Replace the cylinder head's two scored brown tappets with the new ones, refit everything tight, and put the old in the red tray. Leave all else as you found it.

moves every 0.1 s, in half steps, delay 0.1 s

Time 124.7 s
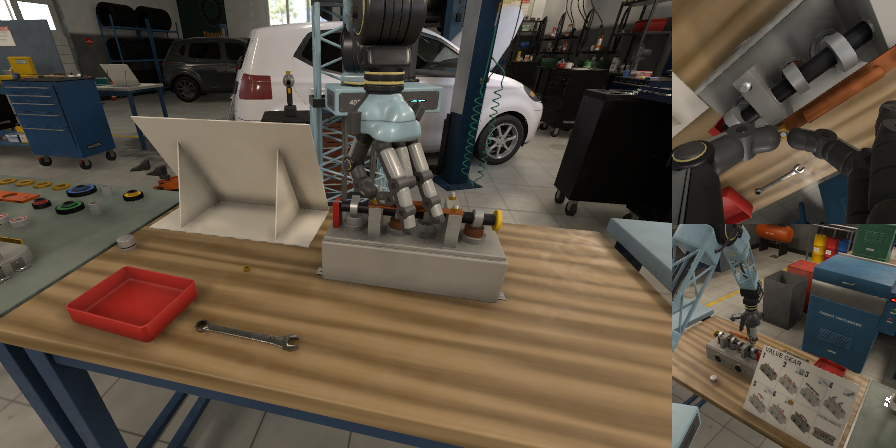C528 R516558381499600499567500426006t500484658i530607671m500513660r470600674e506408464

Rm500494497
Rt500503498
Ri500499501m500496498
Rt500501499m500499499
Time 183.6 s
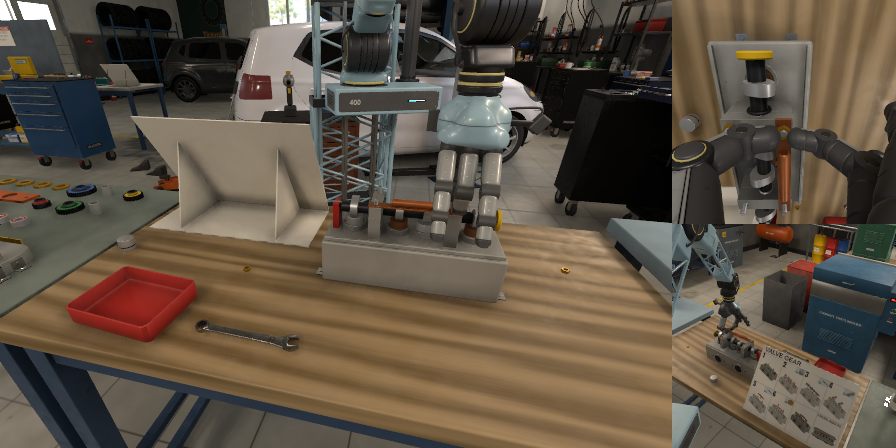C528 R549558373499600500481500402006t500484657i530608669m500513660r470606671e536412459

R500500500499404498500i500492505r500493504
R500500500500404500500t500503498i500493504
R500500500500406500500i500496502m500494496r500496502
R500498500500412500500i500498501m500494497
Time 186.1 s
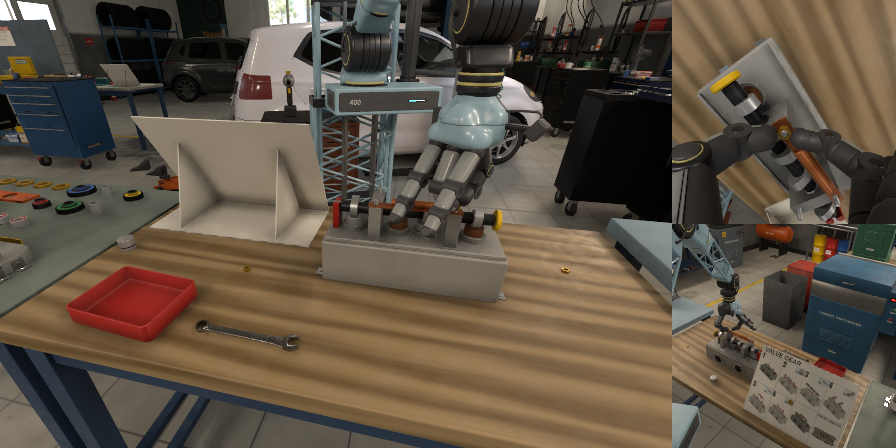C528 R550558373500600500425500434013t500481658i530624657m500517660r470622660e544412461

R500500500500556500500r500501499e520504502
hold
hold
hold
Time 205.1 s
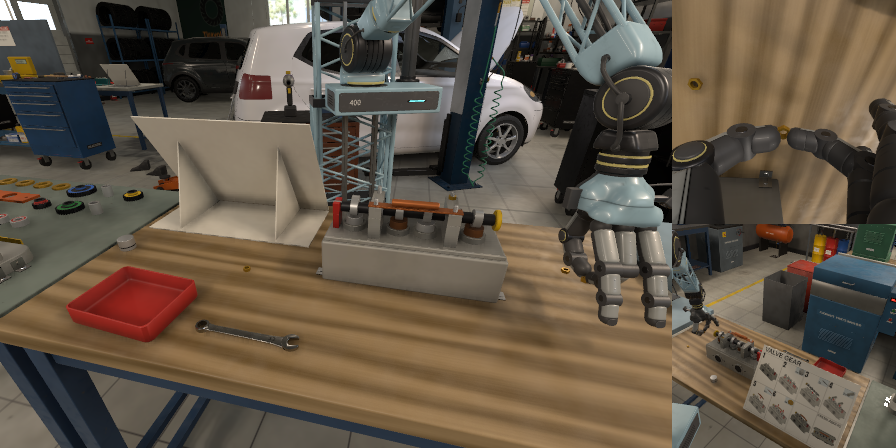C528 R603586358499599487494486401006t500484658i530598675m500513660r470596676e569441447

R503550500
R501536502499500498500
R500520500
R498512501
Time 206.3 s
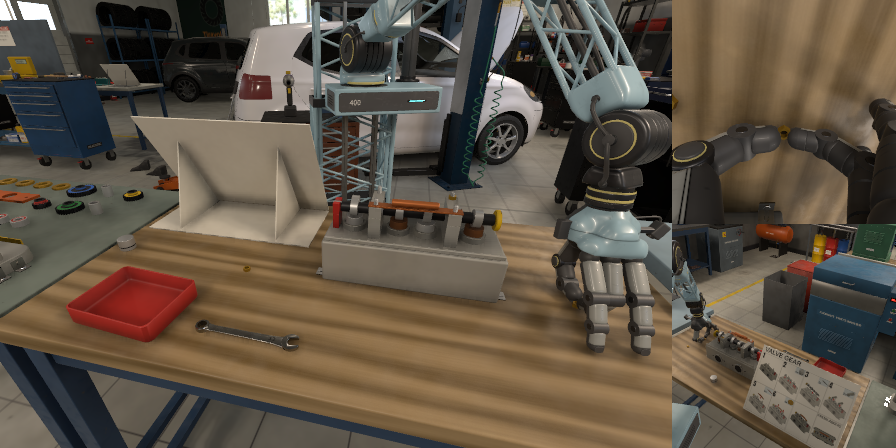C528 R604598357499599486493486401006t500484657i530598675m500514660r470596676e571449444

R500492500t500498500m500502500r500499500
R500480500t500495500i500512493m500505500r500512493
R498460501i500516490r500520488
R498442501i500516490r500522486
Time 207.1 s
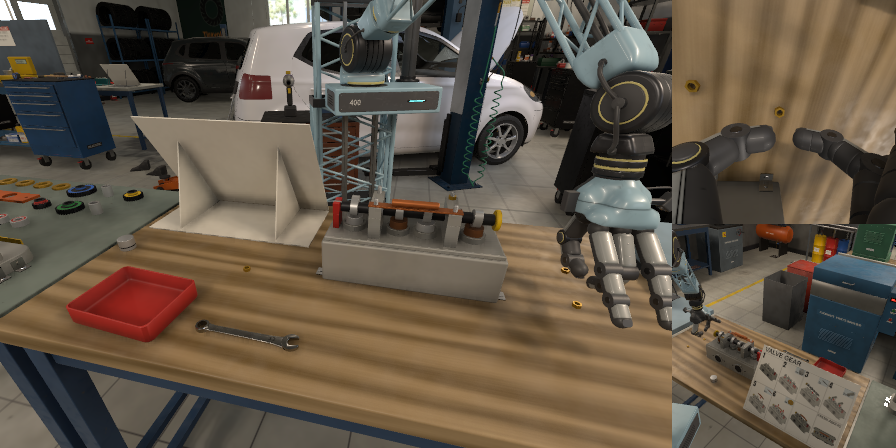C528 R603584358499599485493485401016t500479657i530620661m500519660r470620661e569439449

R475448514503496500500
R469450519503496500500r500503497
R461450523503496500500r500503497
R456452525504494502500e456454517
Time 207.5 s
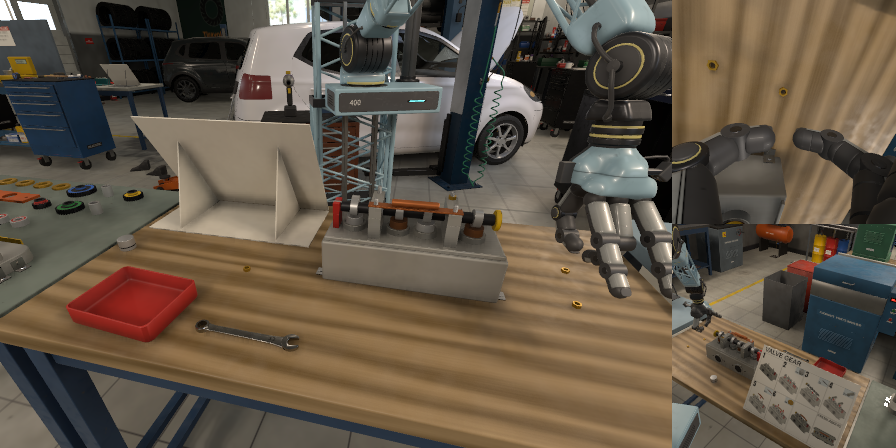C528 R598573361499599487496487401017t500479657i530624657m500519660r470621660e564430452

R453452528506494500500e452454518
R447454530506492500500r500503497
R441456535506492500500
R436458539506492500500r500503497
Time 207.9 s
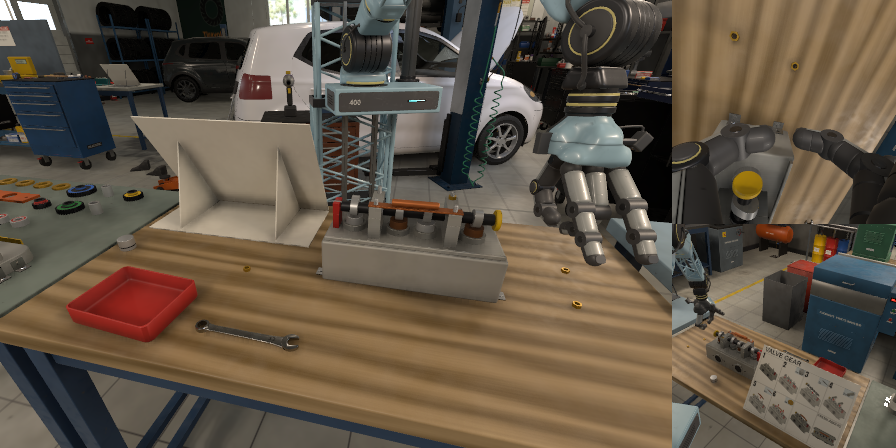C528 R588564366500599489501489401017t500479657i530624657m500519660r470620661e555420457

R421456544508490501500
R411452550508488501500r500503497
R411452553508488501500r500503497
R417458550508490501500r500506494
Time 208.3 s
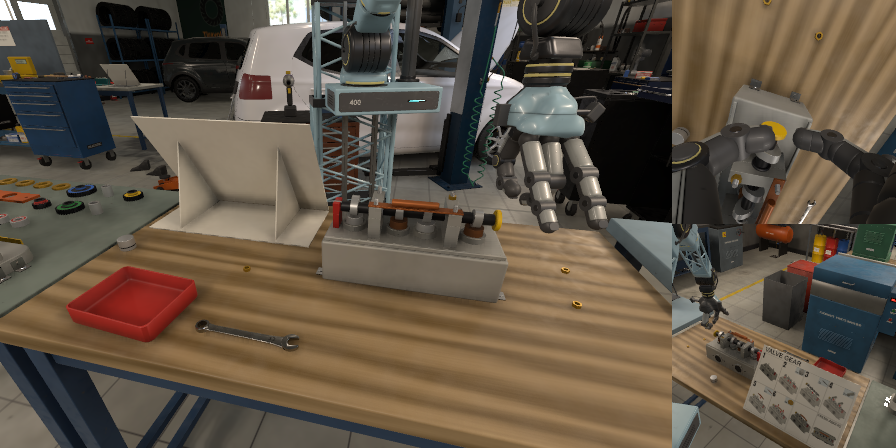C528 R573555375500600493508493401017t500479657i530624657m500519660r470618663e544409463

R429470543508490501500
R442482534507492502500
R456496525506494500500
R466506519504496502500
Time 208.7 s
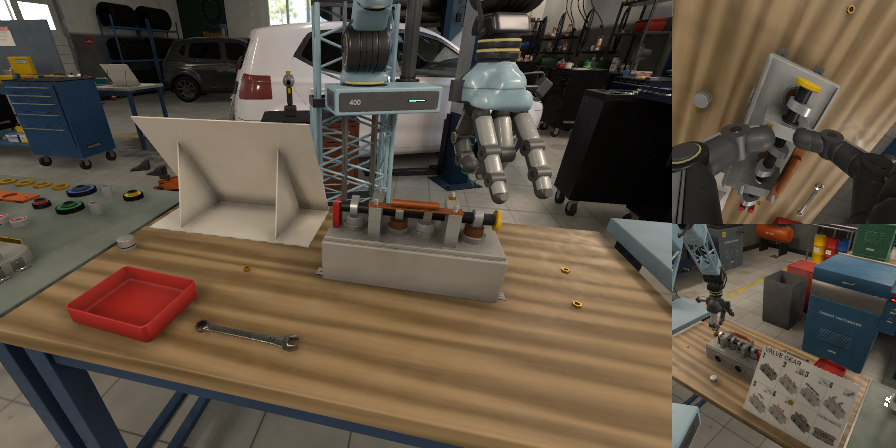C528 R558548385500600497515497401017t500479657i530624657m500519660r470619662e534402470

R478516511
R488520508
R495516504
hold
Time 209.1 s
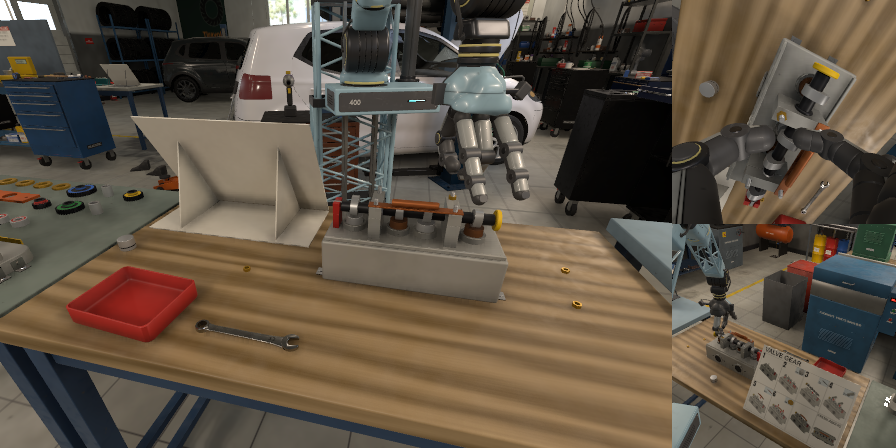C528 R553550387500600499517499401017t500479657i530624657m500519660r470619662e532402470

hold
hold
R500508500500492500500t500501500m500499500
R500516500501484502500i500500501m500498499r500505495
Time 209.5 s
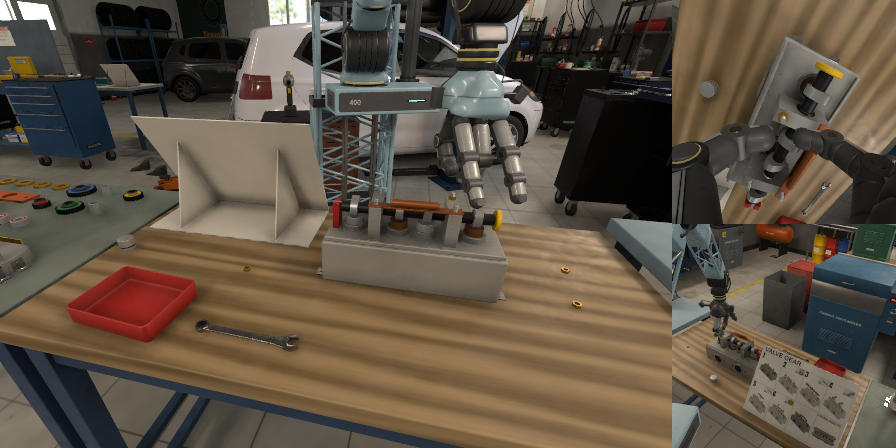C528 R553551388500600499517499401017t500479657i530624657m500519660r470619662e532402470

R498522501501480502500t500503499i500497503m500494498r500503497
R500522500501482502500t500500501i500500501m500499500r500506495
R500522500500488500500t500502499i500498502m500497499r500505496
R500524500t500500501i500501499m500502502
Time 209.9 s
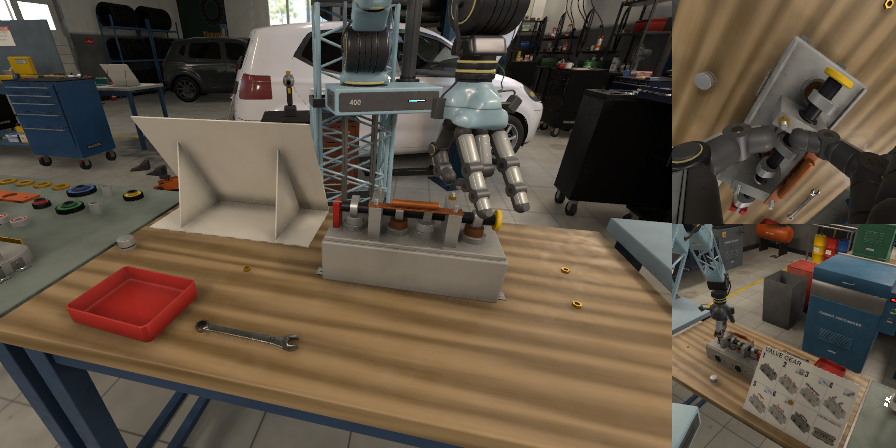C528 R553556388499600500530500405012t500480657i530624658m500516659r470620661e531404467

R498524501i500501499m500501501r500503497
R498520501
R500512500i500503497m500501500r500502498
Rr500504496
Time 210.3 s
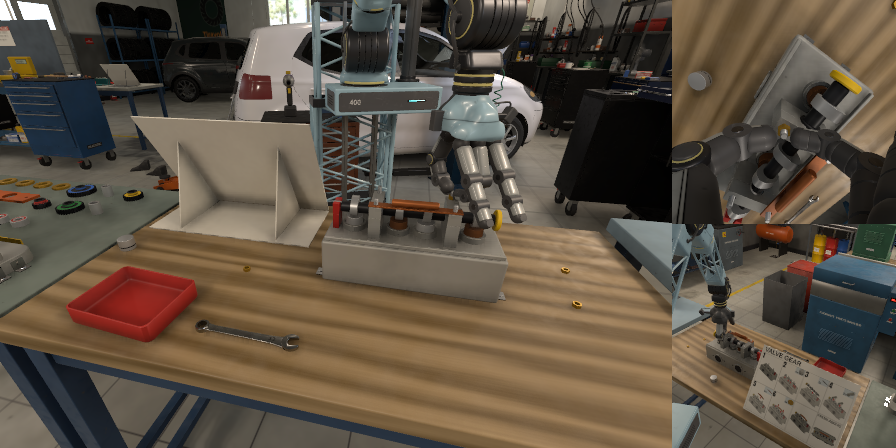C528 R552560388499600500531500405013t500480658i530623659m500516660r470622660e531406465

hold
Ri500504497
Rt500502500i500503497m500498500r500503497
Ri500502498m500499500
Rt500504498i500499501m500495498r500502498
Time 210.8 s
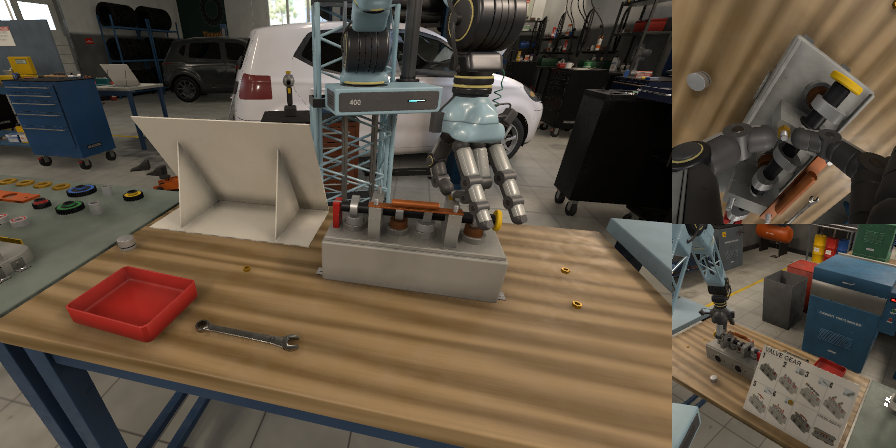C528 R553560388499600500531500405013t500481658i530624658m500517660r470622660e531406465

Rt500501500i500501500m500499500r500503497
R500500500500498500500m500499500
R500500500500494500500t500505498i500498502m500493497r500502499
R500500500500484500500t500501500i500499500m500499501r500504496
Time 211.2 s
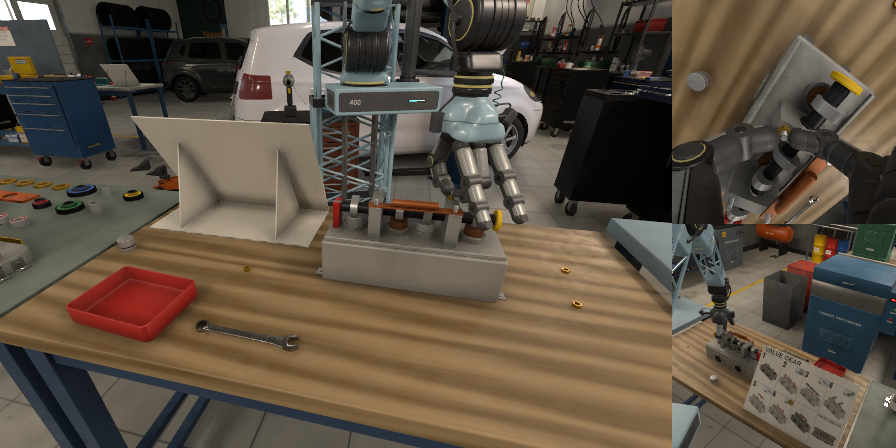C528 R553560388499600500531500405008t500483658i530625657m500514659r470620661e531406465

R500500500500458500500t500501500m500498500
R500500500500430500500t500502499i500499501m500495498r500498502
R500500500500416500500t500503498i500498502m500494497r500493506
R500500500500412500500t500505498i500497503m500492496
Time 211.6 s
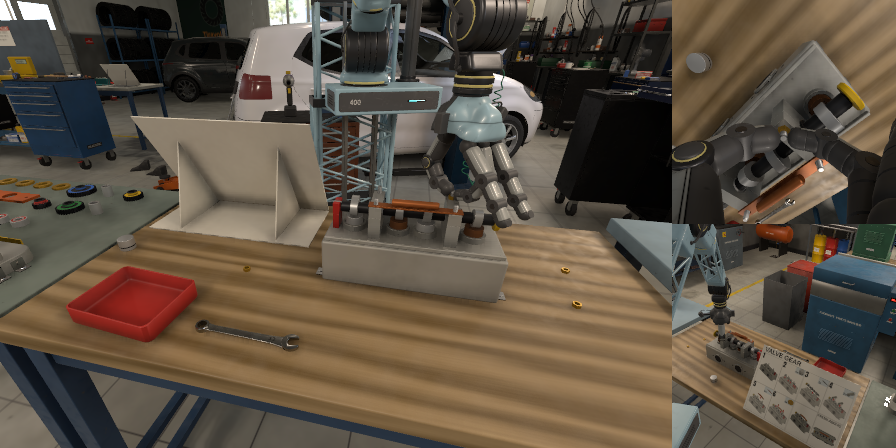C528 R553560388499600500556500417007t500484658i530620661m500514660r470623658e528407464

R498500501500412500500i500494504r500492506
R498500501500412500500t500506497i500493505m500491495r500492506
R500500500500414500500i500492506r500492505
R500500500500414500500t500505498i500492505m500492496r500492505
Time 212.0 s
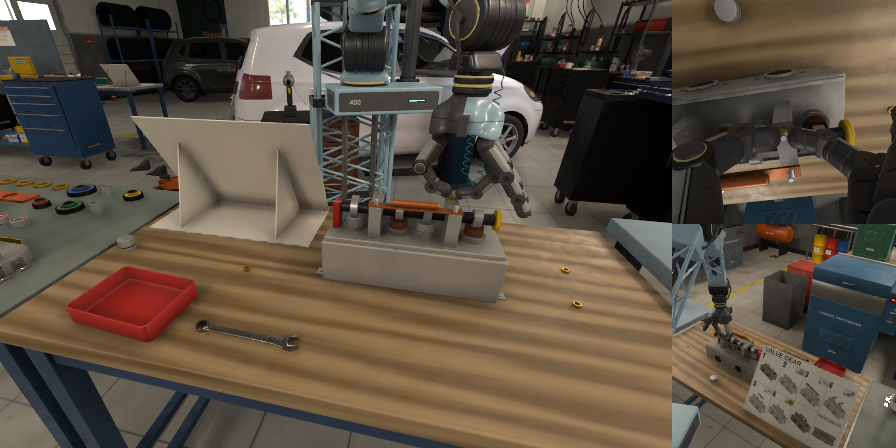C528 R553560388499600499594501467006t500484658i530614666m500514660r470613666e519408462

R500500500500412500500t500504498i500493505r500492505
R500500500500412500500i500496502m500493496r500492505
R500500500499414498500i500496502r500493504
R500500500499414498500i500498501m500494497
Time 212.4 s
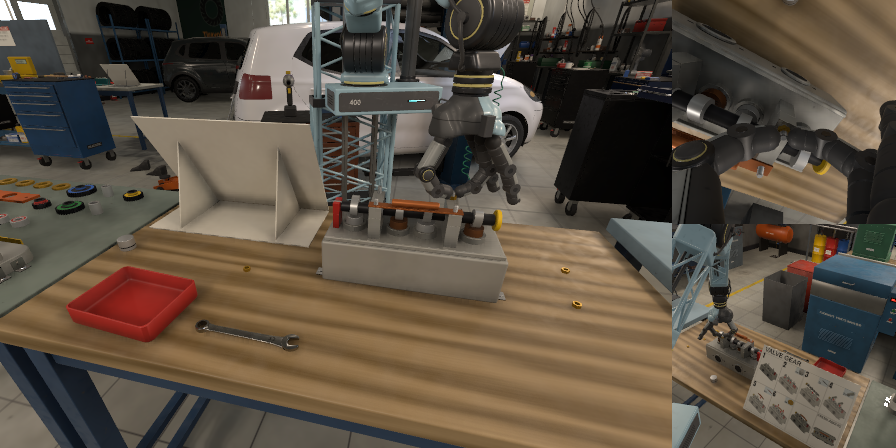C528 R553560388499600499596501529006t500484658i530606671m500514660r470603672e510411461

R499500498500412500500t500503498i500496502
R499500498498412501500i500496502r500498501
R500500500498414501500i500497501
R500500500500420500500i500498501r500499500e452524491
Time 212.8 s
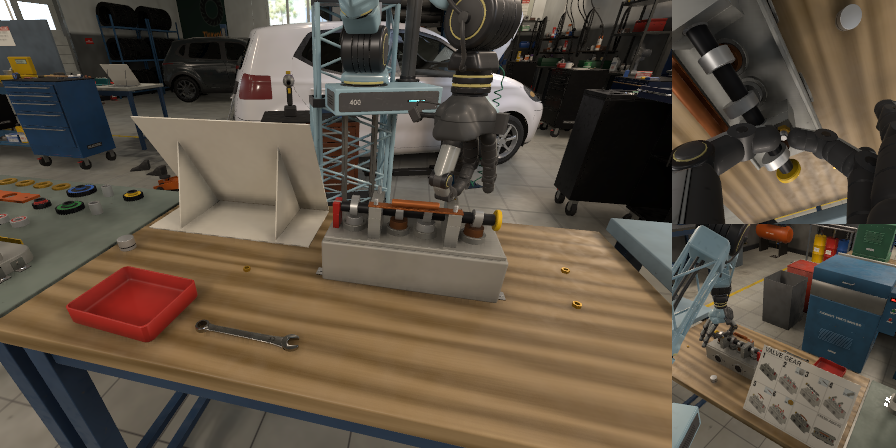C528 R553560388500600499561500580006t500484658i530601674m500513660r470599675e501414459

R500500500500448500500i500498501
hold
R500500500500498500500
hold
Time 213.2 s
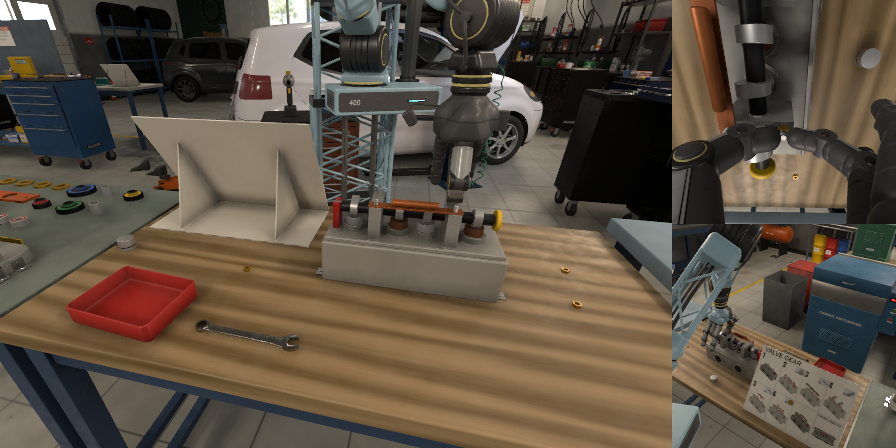C528 R553560388500600499526501597006t500484658i530599675m500513660r470598675e495417458

hold
Rt500502499i500499500m500496498r500499500
R500500500500502500500t500501499m500499499r500499500
R499498498500506500500t500499500i500501500m500501500r500501500
R500498500500518500500i500501500r500501500
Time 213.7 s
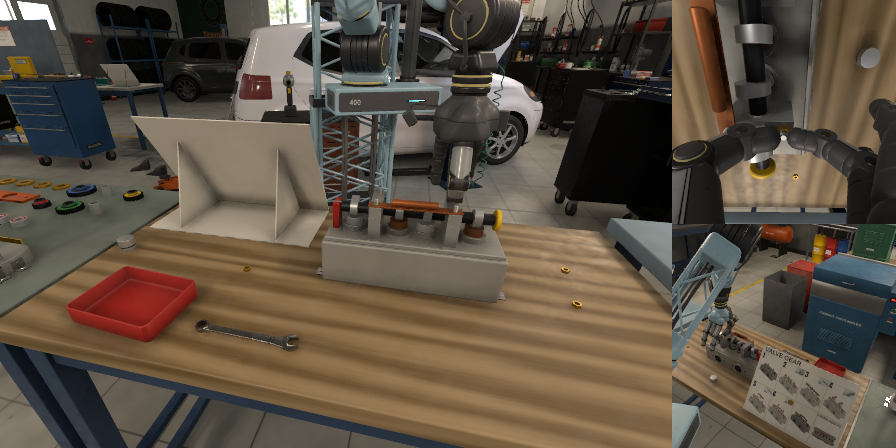C528 R553560388500600500527500596006t500484658i530597675m500513660r470597675e495417458

R500500500500548500500t500498500m500501500
R500500500500576500500t500498500m500501500
R500500500500592500500t500497500i500512493m500503500r500513493
R500500500500596500500t500498500i500514491r500514492
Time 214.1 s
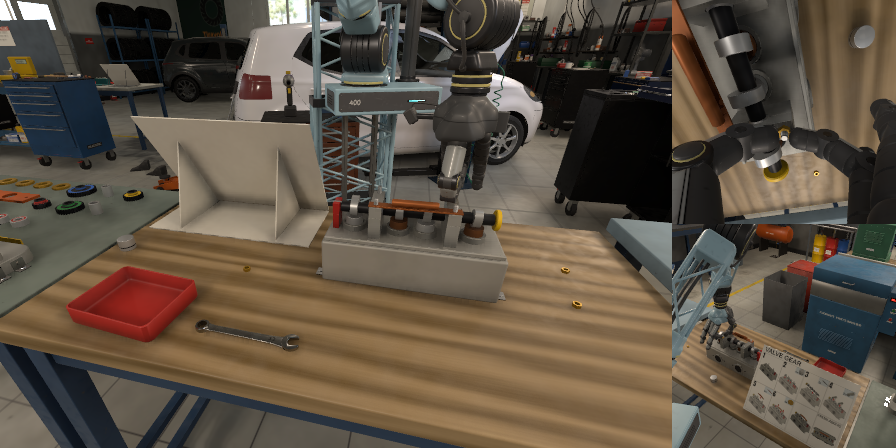C528 R552560388500600499555500584009t500483658i530599675m500515660r470598675e500415459

R500500500500596500500i500515491r500515491
R500500500502596499500i500513490r500511491
R500498500502594499500i500511492r500510492
R500500500500594500500i500508493r500508493
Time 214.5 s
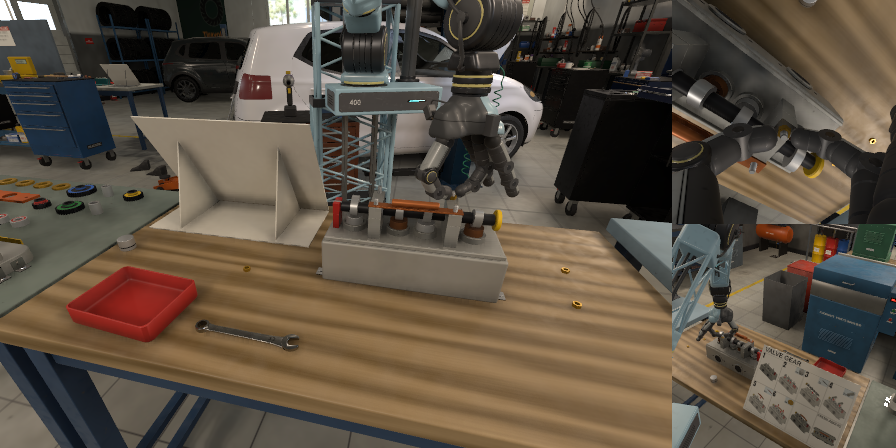C528 R553560388500600499595500530013t500481658i530616664m500517660r470615665e510411461

R501500502500594500500i500505496r500506495
R501500502500596500500
R500500500503596500500i500501499r500502498
R500500500502594499500
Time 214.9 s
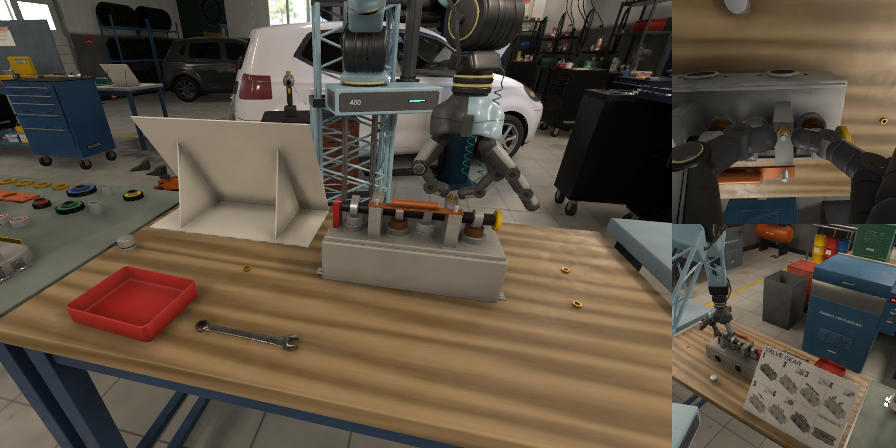C528 R553560388500600499593500463013t500481658i530625657m500517660r470623658e520408463

R500500500500594500500e538494507
R498498501500594500500i500501499
R500498500500594500500
R502500499500594500500
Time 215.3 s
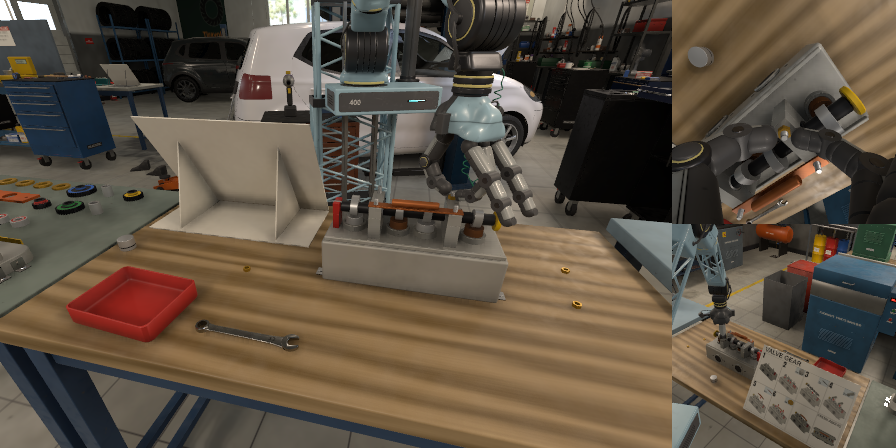C528 R552560388499600500548500412013t500481658i530624657m500517660r470624657e528407464

R500502500503594500500
R500502500503588500500
R500502500500558500500
hold
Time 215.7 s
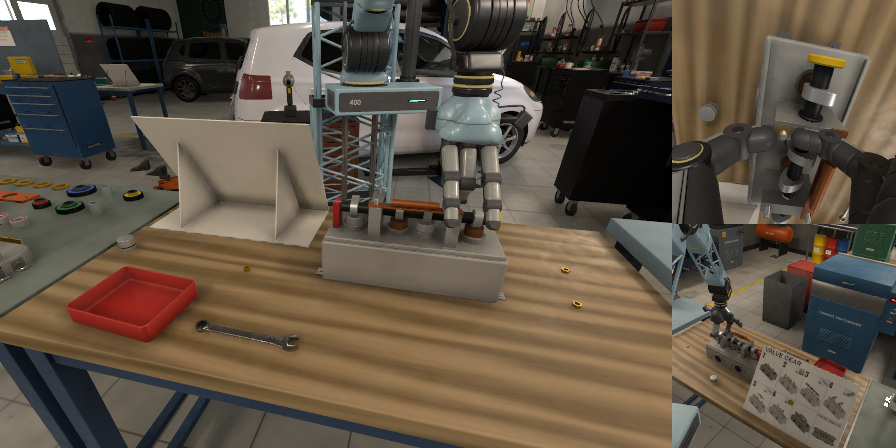C528 R553560388499600501491501400013t500481658i530625657m500517660r470624657e537406465

hold
hold
Rt500502500m500498500
Rt500501500
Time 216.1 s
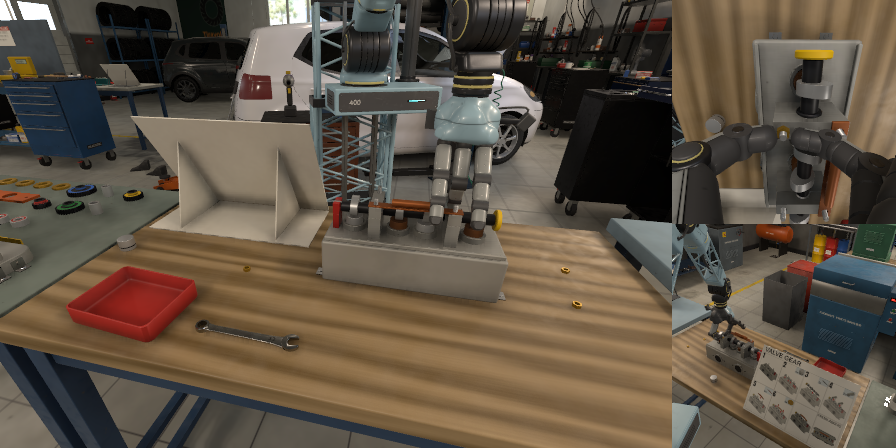C528 R553560388499600500474500403013t500481658i530625657m500517660r470624657e538406466

R498500501500498500500t500503499i500498502m500495498r500498502
Rt500501500i500501500m500499500r500501500
R500500500500494500500
R500500500500484500500t500502499i500498501m500496498r500498502
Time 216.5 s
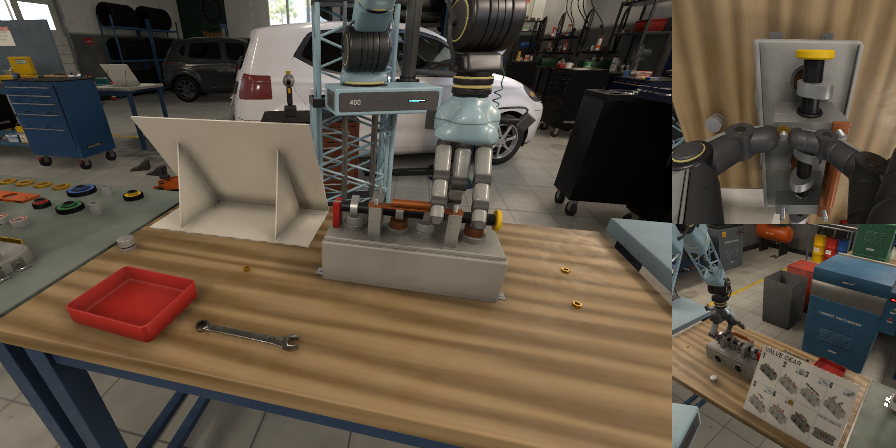C528 R552560388499600500475500403008t500483657i530625657m500514659r470625657e538406466

R500500500500454500500i500496503m500495498r500495504
R500500500500424500500t500502499i500497503r500495505
R498500501500408500500t500502499i500499500r500494505
R498500501498404501500t500503499i500501499m500495498r500493505
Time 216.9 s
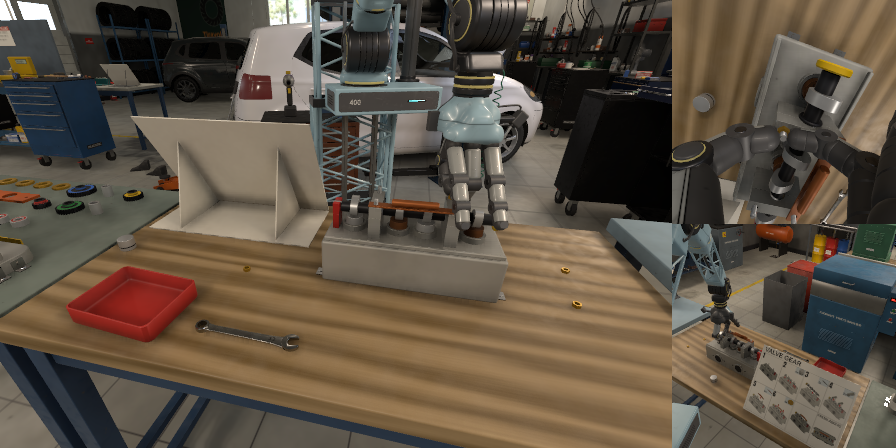C528 R553560388499600500513501401007t500483657i530617663m500513659r470620661e534406465

R498500501498404501500i500499500m500494497
R498500501500406500500t500504498m500493497r500494504
R498500501500406500500t500505498i500501500m500492496r500493505
R498500501500404500500i500501499m500491496r500492505
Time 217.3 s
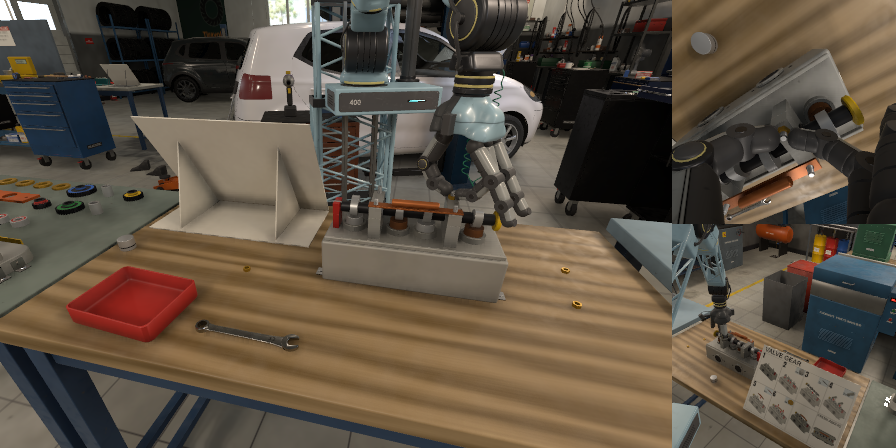C528 R553560388499600500573501432006t500484657i530612668m500514659r470613666e526407464

R498500501500404500500t500505497m500490495r500492505
R499500498500404500500t500506497i500496503m500489495r500493504
R499500498500406500500t500505497i500492505m500490495r500492504
R499500498500406500500i500493504r500493504
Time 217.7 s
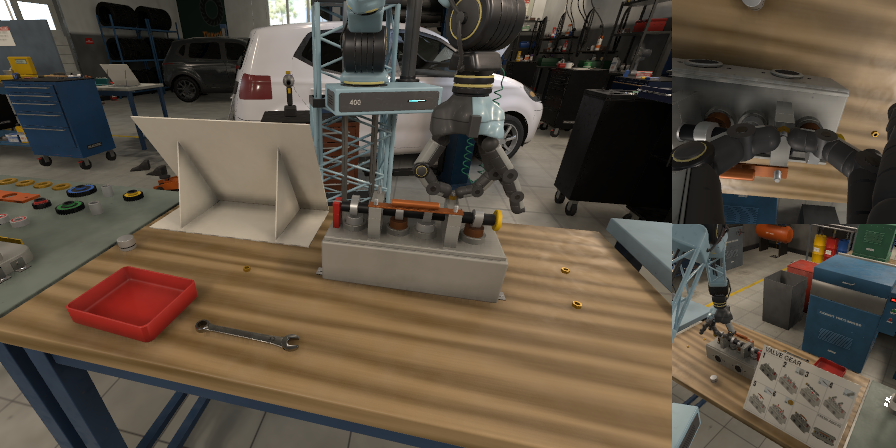C528 R553560388499600499599501486006t500484658i530612667m500513659r470604672e517409462

R499500498499406498500i500497502m500491496r500494503
R499500498499404498500i500495503m500492496r500496502
R499500498500404500500t500504498r500497501e444522490
R499500498498404501500i500497501
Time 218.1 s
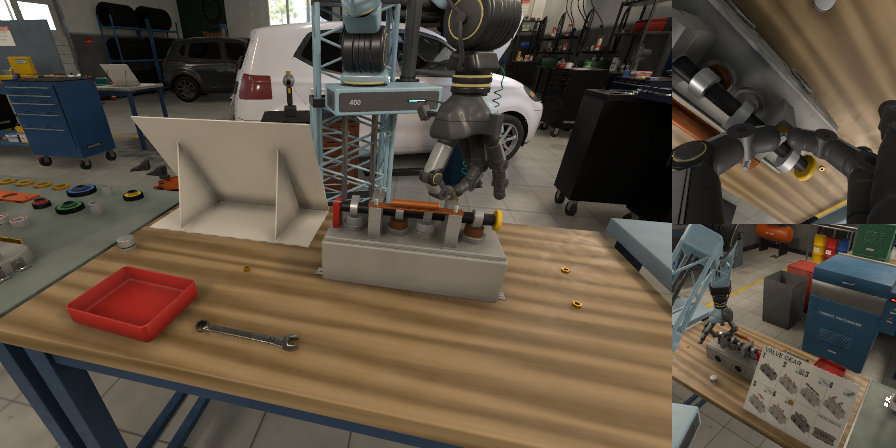C528 R553560388500600499586500551006t500484658i530606672m500513660r470597676e507412460

R499500498500406500500i500498501m500493497
R499500498500412500500t500503498i500498501
R499500498500444500500i500496502
R500500500499478498500i500498501
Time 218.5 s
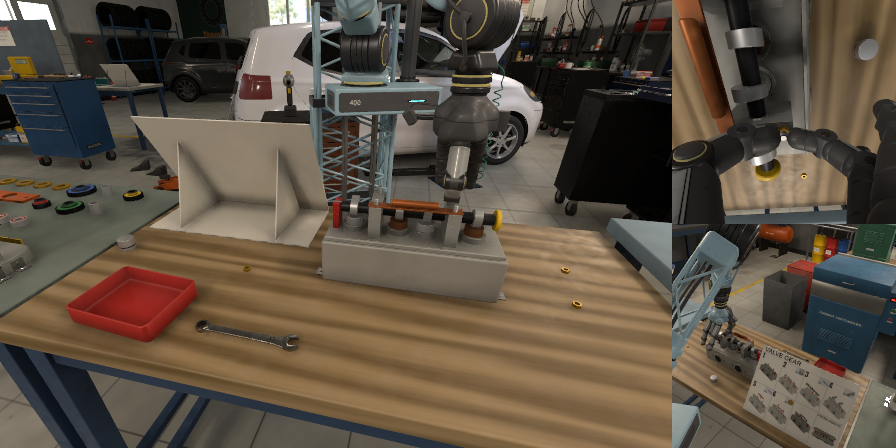C528 R552560388500600500529500596006t500484658i530600674m500513660r470595676e496417458

Ri500498501m500494497
Ri500498500
Rt500502499i500499500m500495498
Rt500501499i500501500m500498499
R502500499500502500500t500499500m500501500
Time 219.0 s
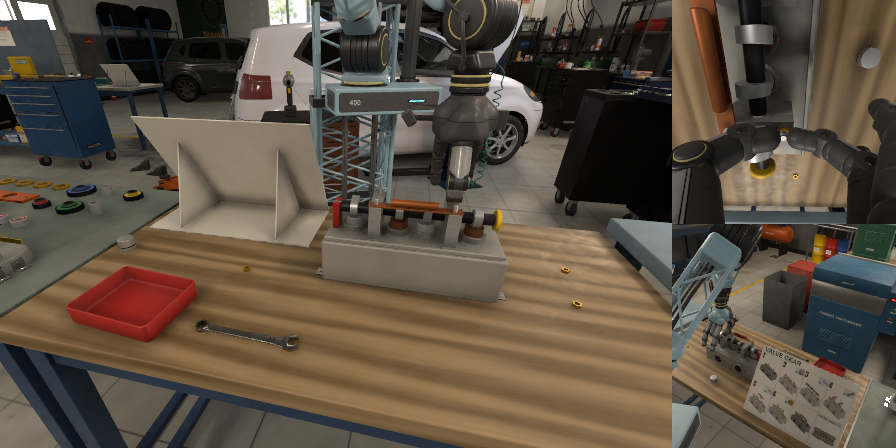C528 R552560388501600499526500597006t500484658i530597675m500513660r470595676e495417458

R502500499500508500500i500501500
R500500500500518500500t500498500m500501500
R500500500500546500500t500498500m500502500
R500500500500576500500t500497500m500503500
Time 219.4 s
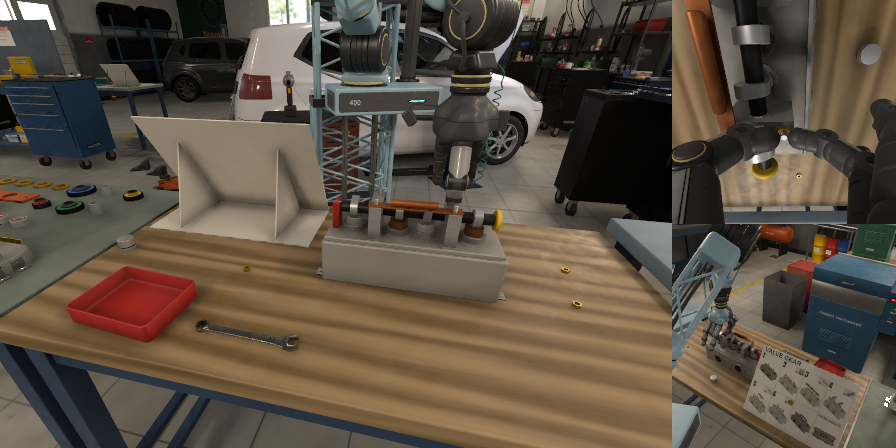C528 R553560388501600499532501595008t500483658i530599675m500514660r470595676e496417458

R500500500501592502500t500498500m500502500
R500500500502596499500i500505497r500505497
R500500500502596499500i500513492r500516492
R498500501500596500500i500519487r500517491e543484508
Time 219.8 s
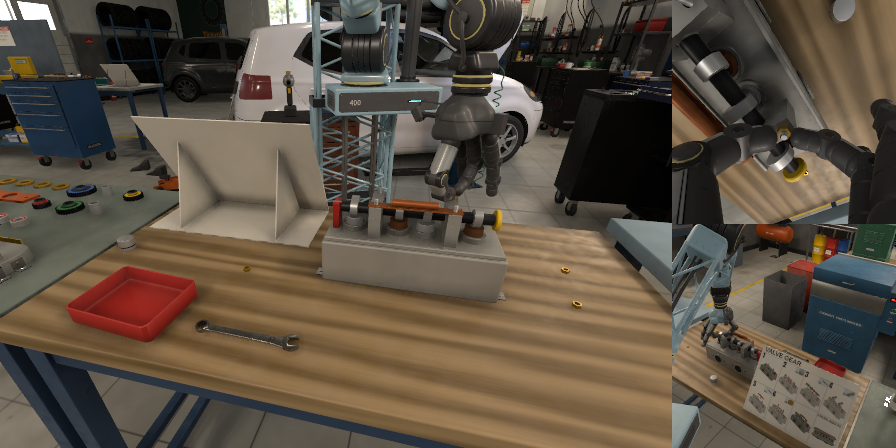C528 R553560388500600499580500561012t500481658i530600675m500517660r470596675e505412460

R500498500501594502500i500518487r500519488
R500500500500594500500i500513490r500514489
R500500500500596500500r500511491
R501500502500596500500i500504497
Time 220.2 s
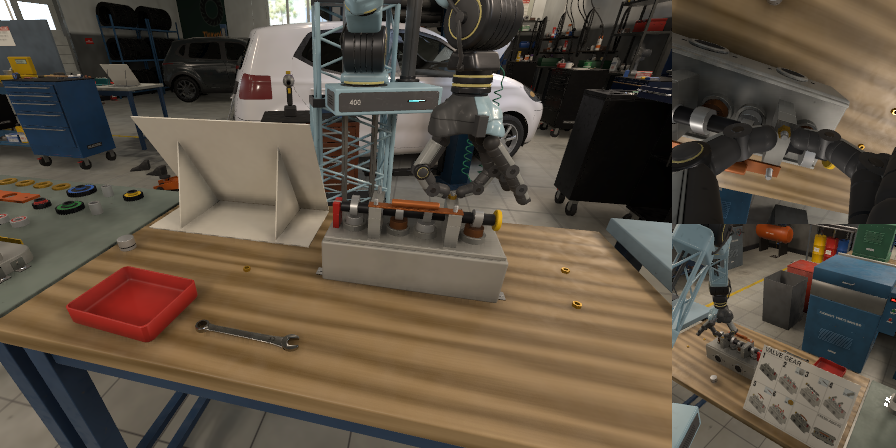C528 R552560388500600499600500496012t500481658i530621660m500517660r470618663e514409461

R501498502502594499500
R500500500502594499500i500501499r500502499
R499500498500594500500
R502500499500594500500
